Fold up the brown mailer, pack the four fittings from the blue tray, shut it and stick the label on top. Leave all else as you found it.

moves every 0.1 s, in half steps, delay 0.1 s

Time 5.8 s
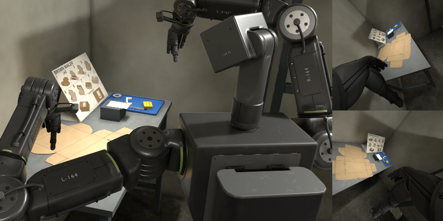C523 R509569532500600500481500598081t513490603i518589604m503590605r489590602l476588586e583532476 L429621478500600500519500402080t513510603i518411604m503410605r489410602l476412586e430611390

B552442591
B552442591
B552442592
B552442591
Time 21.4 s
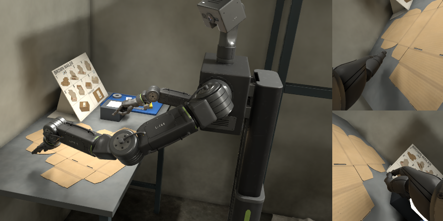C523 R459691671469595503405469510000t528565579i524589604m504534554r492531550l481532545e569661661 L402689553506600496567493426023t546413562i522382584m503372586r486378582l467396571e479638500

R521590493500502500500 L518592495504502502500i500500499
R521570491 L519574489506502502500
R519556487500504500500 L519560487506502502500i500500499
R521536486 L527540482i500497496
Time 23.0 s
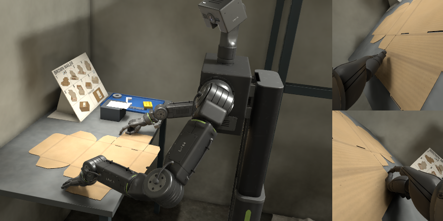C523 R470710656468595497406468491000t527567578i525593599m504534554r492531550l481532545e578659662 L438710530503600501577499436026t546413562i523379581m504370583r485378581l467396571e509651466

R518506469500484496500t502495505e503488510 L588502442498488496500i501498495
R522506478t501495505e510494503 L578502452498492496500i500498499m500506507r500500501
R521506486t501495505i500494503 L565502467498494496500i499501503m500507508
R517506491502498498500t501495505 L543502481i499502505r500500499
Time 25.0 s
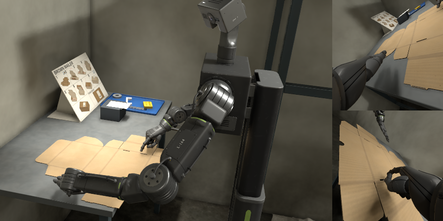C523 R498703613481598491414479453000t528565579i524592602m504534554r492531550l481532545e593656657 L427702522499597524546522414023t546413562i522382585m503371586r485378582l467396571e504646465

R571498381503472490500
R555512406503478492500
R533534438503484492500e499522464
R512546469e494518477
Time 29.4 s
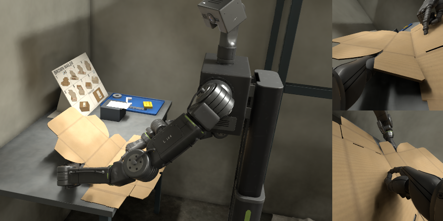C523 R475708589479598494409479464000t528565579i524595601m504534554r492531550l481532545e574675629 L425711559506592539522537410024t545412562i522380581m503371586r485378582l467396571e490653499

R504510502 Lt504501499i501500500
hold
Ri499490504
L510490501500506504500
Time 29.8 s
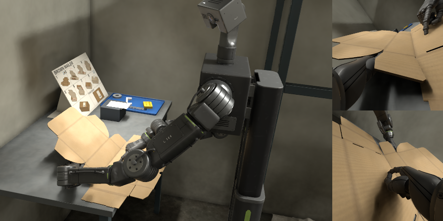C523 R475708589479598494409479464000t528565579i524594601m504534554r492531550l481532545e574675629 L425711559507592539522537410024t546412562i523380582m503371586r485378582l467396571e490653499

L522478504499520510500t502500500
Ri498489504 L536468503499532514500
Ri498489504 L544464501497538512500t505501500e502490470
L550466498497536510500t504501500
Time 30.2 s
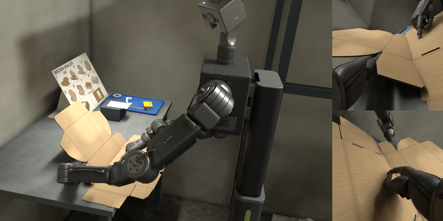C523 R475708589479598494409478464000t528565579i524593602m504534554r492531550l481532545e574675629 L428708559506592538510538408023t544411562i523380582m504371586r485378582l467396571e491653497

R504512502502500494500 L554472496498532506500
L561482492500526504500t507502499
R502512502 L563492489502518502500t506502499
Ri498490503 L565504487504512500500t507502499
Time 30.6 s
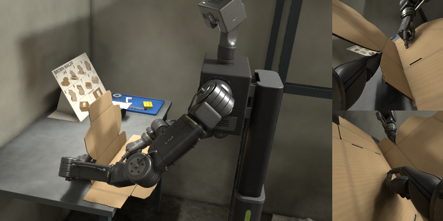C523 R475708589479598493409478464000t528565579i524593602m504534554r492531550l481532545e574675629 L437704558510593536493537407023t543411563i523380582m504371586r485378582l467396571e492652491

L565514485t508503499
Ri498491502 L555518486504504498500t510503499
L537514491
Ri498491502 L500502498500502500500t508503500
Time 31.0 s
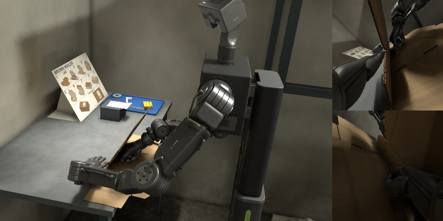C523 R475708589479598493409478464000t528565579i524592602m504534554r492531550l481532545e574675629 L447706555512592537490538408024t545412562i523380582m504371586r485378582l467396571e498655485

Ri498490503 L457486509496500502500t507503500
L425482513494492504500t507504501
Ri498489503 L409486509494478504500
L410502493496468502500t505503501
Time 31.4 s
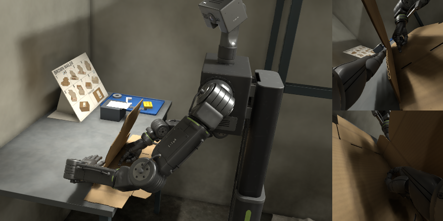C523 R475708589479598493409478464000t528565579i525592601m504534554r492531550l481532545e574675629 L440704556511593536492537407026t551414562i523380582m503371586r485378582l467396571e496654487

L416516474498462498500t503502501
Ri497490504 L426520442500462496500
L442514412500462494500e496486478
Ri497489504 L460498385502464496500t499499500
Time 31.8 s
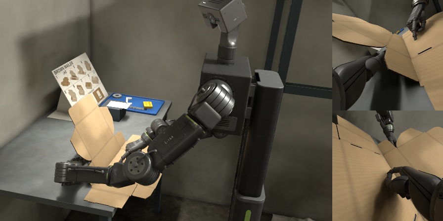C523 R475708589479598493409478464000t528565579i525592602m504534554r492531550l481532545e574675629 L427706551505593537511536407028t554416563i523380582m503371586r485378582l467396571e491652493

Ri497490503 L480482368502466498500t495497500
L500466364504472502500t493497500
L518450365505478508500t494497500
L524450393505486510500
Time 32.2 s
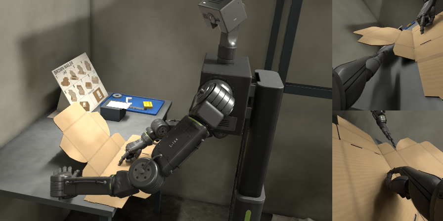C523 R475708589479598493409478464000t528565579i524592602m504534554r492531550l481532545e574675629 L423703530499592539528537412025t549414563i523380582m503371586r485378582l467396571e495650481

Ri498490503 L519464435
hold
hold
Lt501500500
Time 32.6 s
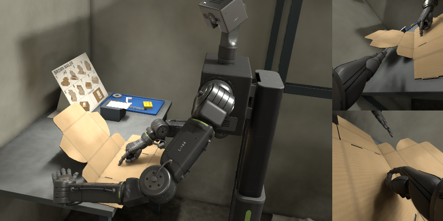C523 R475708589479598493409478464000t528565579i523592602m504534554r492531550l481532545e574675629 L426698519493591540531540414024t547413563i523380582m503371586r485378582l467396571e503649469

L500500502
hold
Lt502502502i500503504m500507507r500501501
Ri499490503 Lt498506508i501510510m500545521r501519514l500508507
Lt493512513i501521517m501584503r504565516l505539517
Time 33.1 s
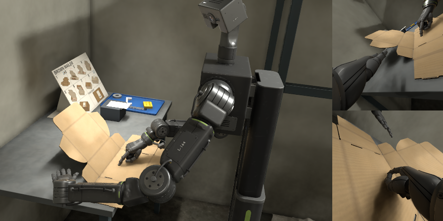C523 R475708589479598493409478464000t528565579i524592602m504534554r492531550l481532545e574675629 L426698519494591540531540414023t549414564i523381584m504376591r485379583l467396571e503649469

Lt485516513i501523516m501582466r506586483l513567498
Lt482513509m500549451r505566453l514562468
Lt488509503i500509504m500513464r503526453l516530460
Ri499490502 Lt493505501l505504475
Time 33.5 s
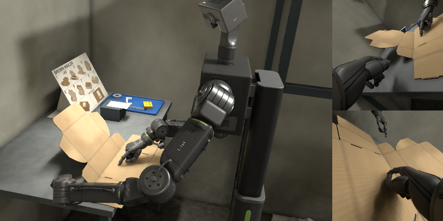C523 R475708589479598493409478464000t528565579i524592602m504534554r492531550l481532545e574675629 L426698519494591540531540414000t531430579i524405601m504466563r491469563l481468563e503649469

Lm500500494l500500492
L504504506502502502500t500502501r500500498l500500496
Ri498489503 L514524525507512511500
L526546550513522521500t500501500l500500498
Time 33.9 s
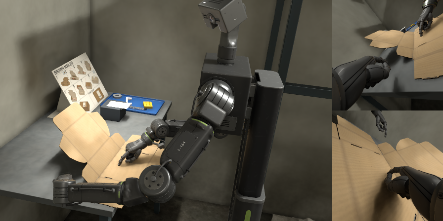C523 R475708589479598493409478464000t528565579i524592601m504534554r492531550l481532545e574675629 L426698519493591541530541414000t528433579i524408602m504467554r492469550l482469547e503649470

L531554570513522519500
R502512504502498494500 L529544576509514511500e501528538
R497512508502486494500 L529518566504510502500
R493512512503472492500 L536492551500510498500
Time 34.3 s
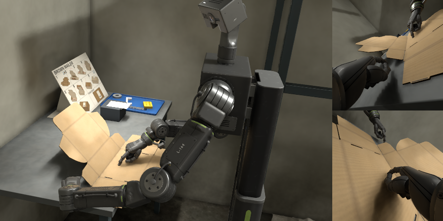C523 R475708589480598493409478464000t528565579i524592601m504534554r492531550l481532545e574675629 L430706530490587548517549414000t527434579i524408602m504467554r492469550l482469546e504655476

R489512515503460490500i499488504 L548472536502510498500
R487512515503454488500 L554464532504510498500
R485512517503454488500 L556462534508508499500
R485512515503454488500i501490504 L555466540508508499500i501499500
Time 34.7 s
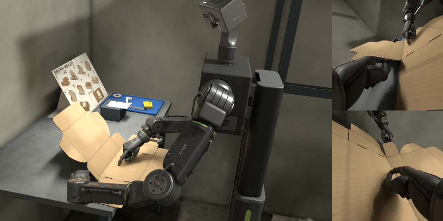C523 R473707591483598489419480445000t528565579i522591602m504534554r492531550l481532545e567672640 L438702536493587549512549414000t527434579i523408602m504467554r492469550l482469546e507655474

R485512515503454488500 L548472552506508500500
R485514515503452488500i502491503 L540480561502508502500
R485514517505452488500i501490503 L529490572500502502500i502498499
R487514515505456488500 L523498566500492500500
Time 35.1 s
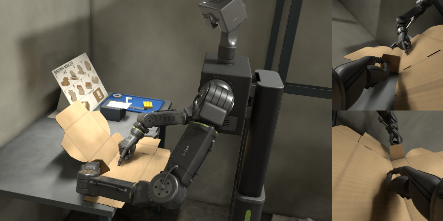C523 R470707593490598484435482426000t528565579i523591603m504534554r492531550l481532545e555667651 L445697545495586551509552415000t527434579i523409603m504467554r492469550l482469546e511656471

R491512511505468490500i501490503 L521492514502480500500
L522482449504470500500i501498499e557484440
L520482397502460498500e575468413
Ri499490503 L525488379502454494500e585458412
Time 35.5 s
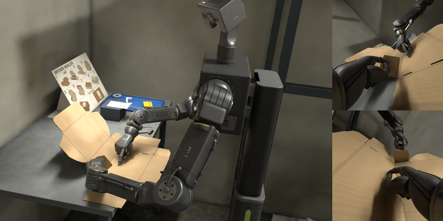C523 R468707595496598483448483417000t528565579i525593602m504534554r492531550l481532545e547664655 L448696546489585551519552417000t527434579i525407602m504467554r492469550l482469546e515657469

L555502400504456494500i499500500e604464423
L593512431510462497500i499501500e627474441
Ri499490502 L633518462514470501500
L654522479516472503500
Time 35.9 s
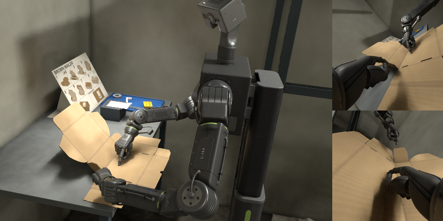C523 R468707594496598483448484416000t528565579i525593602m504534554r492531550l481532545e547664655 L458696530479584550539554426000t527434579i524407602m504467554r492469550l482469546e532651455

L663524488514474505500
L663528496514476505500
L655532513514482507500e689504582
Ri499489503 L648540533513488509500e665504600
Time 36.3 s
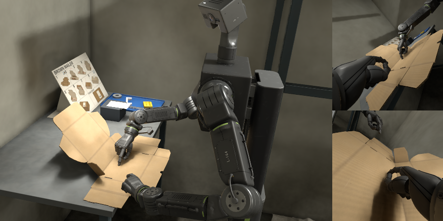C523 R469707594496599483448484416000t528565579i524593601m504534554r492531550l481532545e546664655 L484700528469579553548561437000t527434579i524408601m504467554r492469550l482469546e562651456

L636548556511496511500e634506610
Ri500488504 L627554571511500511500e608508614
L613560578509504513500e578512610
L595564577509506513500
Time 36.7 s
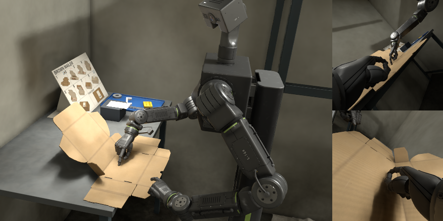C523 R469707594496599484448484416000t528565579i524594601m504534554r492531550l481532545e546664655 L506707537463573557546568443000t527434579i524408601m504467554r492469550l482469546e587652474

L561572569507508513500e509532575
Ri499487504 L526574560505512510500e471544542
L490564555501514510500e446552520
Ri499486504 L466542550497516510500
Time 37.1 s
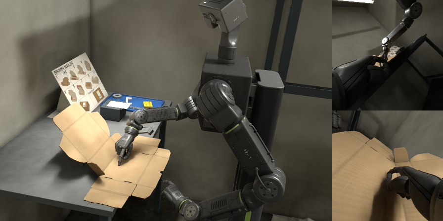C523 R469707595496599484448484416000t528565579i524594601m504534554r492531550l481532545e546664655 L515718548460568562538574444000t527434579i524408601m504467554r492469550l482469546e591656488

L455512545495518510500
Ri499486504 L453484539493518508500e453524489
L460456527492518501500
L471436514490518497500
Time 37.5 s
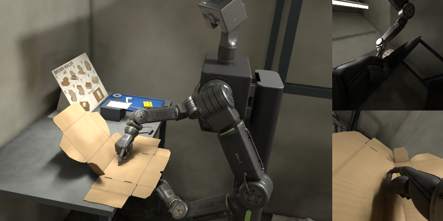C523 R469707594496599483448484416000t528565579i524593601m504534554r492531550l481532545e546664655 L509720556463567564528574439000t527434579i524408601m504467554r492469550l482469546e582663488

L473424506487516489500
Ri502486504 L471420506483510483500l500499500
Ri502486504 L461422509477504482500
Ri503485505 L451428512475500486500
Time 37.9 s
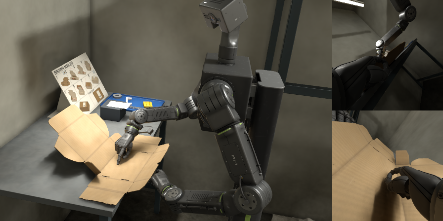C523 R468707595495598483447483417000t528565579i520594601m504534554r492531550l481532545e547664655 L505709557471574561527567431000t527434579i524408601m504467554r492469550l482468545e576661477

L445440512477498492500e376478413
Ri504485505 L443450512480496495500
L437466513481498487500
Ri504484504 L431480513478502474500l500500501
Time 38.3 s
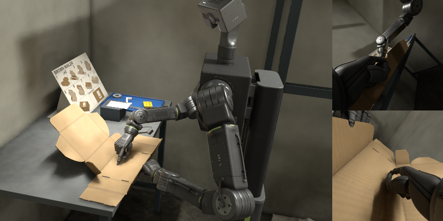C523 R468707595496598483447483417000t528565579i521593602m504534554r492531550l481532545e547664655 L496700559475582551531557424000t527434579i524408601m504467554r492469550l482468545e559658463

Ri504484504 L439490510480504472500
L460496503486504479500i500501501
Ri505484503 L497500492498506494500i498501501
L536502475512510505500i498500501
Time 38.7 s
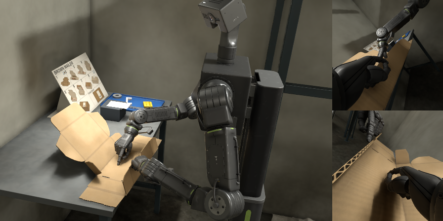C523 R468707595496598483447484417000t528565579i523592603m504534554r492531550l481532545e546664655 L488699560487589543536545418000t527434579i526408602m504467554r492469550l482468546e554664471

Ri504485503 L560512452517510511500i498500500e516438421
Ri503486503 L569522433515506511500e530430422
L553524438510500507500l499501500e534446446
L531518460e524468472
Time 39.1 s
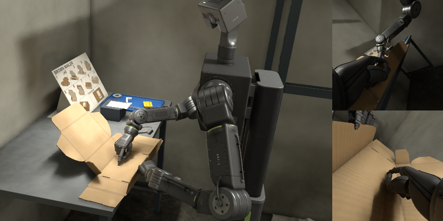C523 R468707595496598483447484417000t528565579i525591602m504534554r492531550l481532545e547664655 L497700553484585551529553421000t527434579i524408602m504467554r492469550l482468546e556657461

Le511488491
L504502496500500500500
Ri501487503
hold
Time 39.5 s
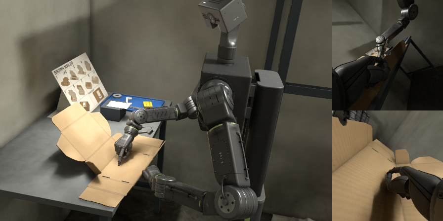C523 R468707595496598483447484417000t528565579i526592602m504534554r492531550l481532545e547664655 L499702550483584552530554421000t527434579i524408602m504467554r492469550l481469546e559653457

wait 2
Ri500488503 L500502500
Ll501499500
hold
L500500500
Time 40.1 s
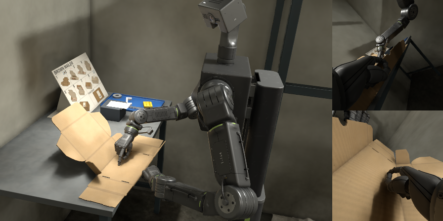C523 R468707595496598483447484417000t528565579i525592602m504534554r492531550l481532545e547664655 L499702549483584552529554421000t527434579i524408602m504467554r492469550l482469546e559653458

Ri500487504
hold
Ri500488504
L499502488500502500500
R510514499 L490514443498506500500
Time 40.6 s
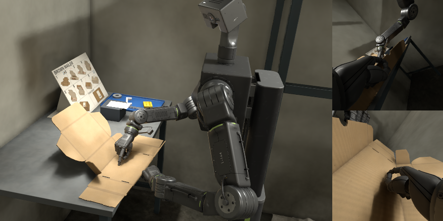C523 R468707595496598483447484417000t528565579i525592602m504534554r492531550l481532545e547664655 L499702549483584552529554421000t527434579i524408602m504467554r492469550l482468546e559653458

R516514497 L482524394498512502500
R520512495 L472530362498514502500
R522512496i501488503 L466524359500516502500
R522512496 L454510390504518502500
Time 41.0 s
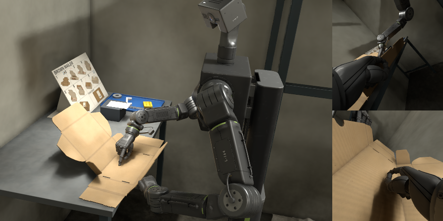C523 R470707594496598483447484417000t528565579i523593602m504534554r492531550l481532545e547664655 L496706533486584552524554419000t527434579i524408602m504467554r492469550l482468546e561650456

R520512497 L441492431506518502500
Ri502487503 L433474479506518502500
R512512499 L435464513502514502500e426506495
L445460540494512502500e426498491
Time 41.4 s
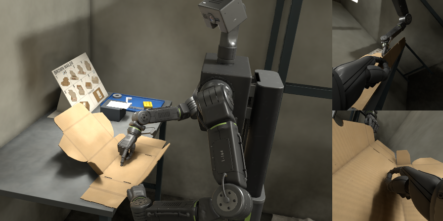C523 R472707594496599483447484417000t528565579i523593602m504534554r492531550l481532545e549664655 L487704523490582556515557419000t527434579i524408602m504467554r492469550l482468546e555650454

L458460557486508501500i500499500e431492489
R508512501 L475464568484506503500
Ri503487504 L492472576486504505500
L515486575492500505500i500497499
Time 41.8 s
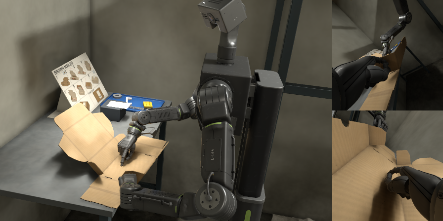C523 R472707593496599483447484417000t528565579i523592602m504534554r492531550l481532545e549664655 L480699531492586550510551414000t527434579i524410603m504467554r492469550l482468546e544650453

L523494564498494502500
L503494512504484498500
L477490456510474495500i501497498
L465496403514466495500i501497498
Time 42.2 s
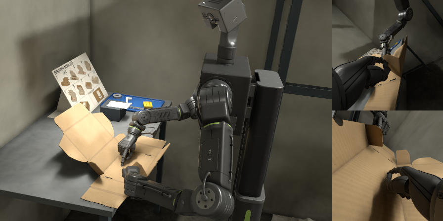C523 R472707594496598483447484417000t528565579i525593602m504534554r492531550l481532545e549664655 L481697539490587549514550414000t527434579i524408602m504467554r492469550l482468546e542651454

L475512376518462497500i501498499
L502538368520462503500i501500500
L527564372521464510500i500502501
L542584387521466514500
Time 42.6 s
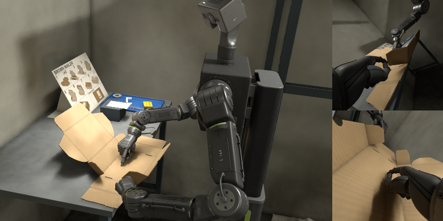C523 R472707594496598483447484417000t528565579i524592602m504534554r492531550l481532545e549664655 L477700520480582554531558425000t527434579i525406601m504467554r492469550l482468546e553650454

L541594411521470516500e567548575
L522594447517474515500e527552572
L497586482513480513500
L469558508509484511500
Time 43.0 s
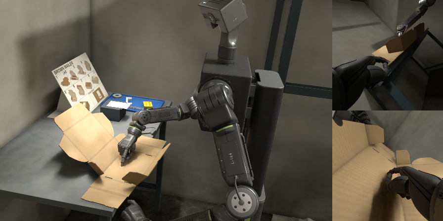C523 R472707594496599483447484417000t528565579i524592602m504534554r492531550l481532545e549664655 L482714507464572559537569438000t527434579i525407602m504467554r492469550l482468546e565658465

Ri501487503 L456528521508488507500
L458492521504492502500
L471464514500498498500
L480438505496506496500
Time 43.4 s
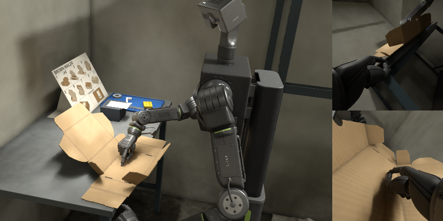C523 R472707593496598483447484417000t528565579i525592602m504534554r492531550l481532545e549664655 L476718509458569560538573443000t527434579i525407602m504467554r492469550l482468546e561664473

L486420501494514494500i499500500e496460442
L493410510490520495500e491450431
L500406524490522495500e487446429
L505408540488526497500
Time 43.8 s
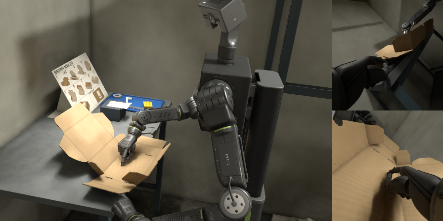C523 R472707593496599483447484417000t528565579i525592602m504534554r492531550l481532545e549664655 L473706510465572559536569437000t527434579i524409602m504467554r492469550l482468546e561659465

L508414553488528497500i500498499
L509424563490534497500
L511434569490536497500
L510444577486536495500
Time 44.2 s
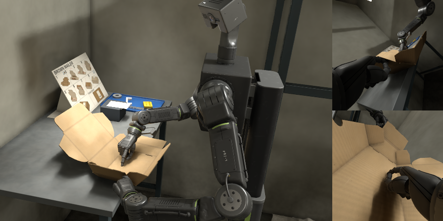C523 R472707593496598483447484417000t528565579i525592602m504534554r492531550l481532545e549664655 L475692519476577559526564428000t527434579i524409602m504467554r492469550l482468546e556651455

L514454583482536493500
L516464587478534492500
L516468581477532492500e403472485
L504456556477526492500
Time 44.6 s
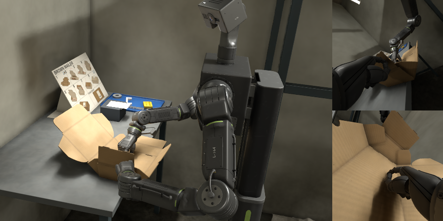C523 R472707593496599483447484417000t528565579i525592602m504534554r492531550l481532545e549664655 L477685532491584554513555417000t527434579i523408602m504467554r492469550l482468546e544646450

Ri500487504 L490440527479522490500i501498500
L478428504481518491500
L476430498485516491500i501497499
L482450497488510493500
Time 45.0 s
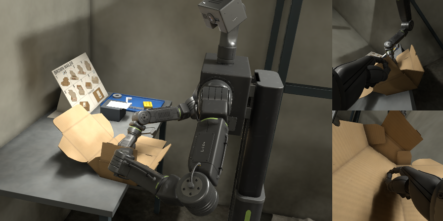C523 R472707593496598483447484417000t528565579i524592602m504534554r492531550l481532545e549664655 L476676537502590544504544410000t527434579i524408602m504467554r492469550l482468546e529640448

Ri500488503 L492474499
hold
hold
Li500501500
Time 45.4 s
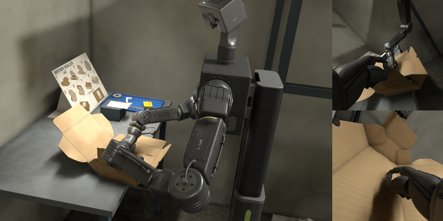C523 R472707593496598483447484417000t528565579i524592602m504534554r492531550l481532545e549664655 L474671536505591540502540408000t527434579i525406601m504467554r492469550l482468546e524638448

Li500502501
hold
hold
hold
R500512502 L480510531490500501500
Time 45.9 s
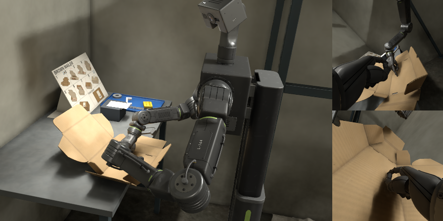C523 R472707593496598483447484417000t528565579i524592602m504534554r492531550l481532545e549664655 L474671536505591540502540409000t527434579i524408602m504467554r492469550l482468546e524638448

R494512504 L459520561478500500500
R488512505 L441528588468500500500
R483514507 L435530594464500501500
R481514509 L439538592464498501500
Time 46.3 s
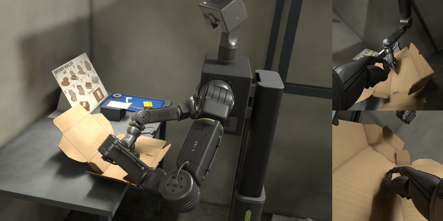C523 R471707593496598483448484416000t528565579i527591602m504534554r492531550l481532545e548664655 L469674543506595532502532405000t527434579i524408602m504467554r492469550l482468546e516643455

R479514507i497490503 L446546582466498502500
R477512506i494490504 L459564569470496504500
R477512508i493491504 L472580556474494504500
R477512508i492491504 L485592545475492506500
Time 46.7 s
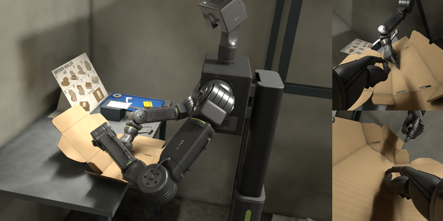C523 R468707594497598483448483416000t528565579i532590602m504534554r492531550l481532545e545664654 L460682556506599513502513401000t527434579i524408602m504467554r492469550l482468546e502649471

R481512507i491491503 L493594536477492506500
R488512505i491490503 L498586526484494505500
R492508505i491490503 L501574516
R496488504i491491503 L501562508
